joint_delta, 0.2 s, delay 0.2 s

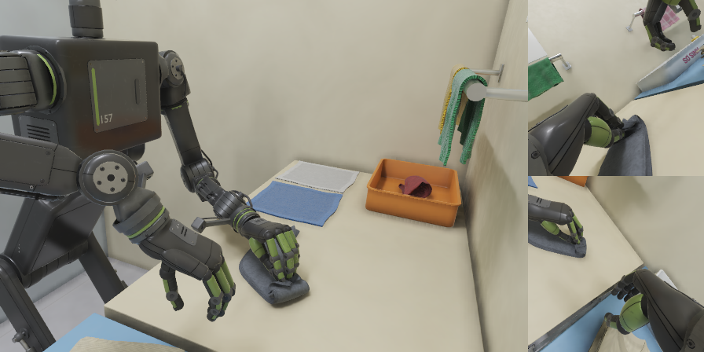R joints 100 70 -116 118 -116 40 -147, 456 -257 929, 1 0 -100, 89 45 1, 34, tips 15 22 124, 21 71 125, 4 71 126, -12 72 121, -27 73 109. L joints 11 13 -42 99 -29 -20 46, 511 -36 856, 63 -35 -69, -60 33 -73, 0, tips 14 -37 125, 21 -50 125, 4 -50 126, -12 -47 122, -27 -49 109. Torso joints 440. Base. Camera 712 -644 1293, -36 87 -34, 92 40 5

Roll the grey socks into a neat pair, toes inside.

Rt500500500i500500500m500500500r500501500l500500500 L495498503496496506500500t502477491i499511495m501507496r500500500l500500500 B500500500
